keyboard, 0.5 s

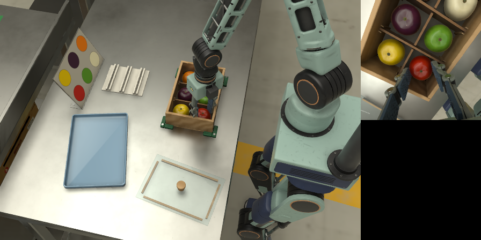R 75 1114 769, 1 100 -1, 85 0 53, 49. Base. Camera 1174, 0 84 55, 100 0 0

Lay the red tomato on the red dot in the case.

> r6
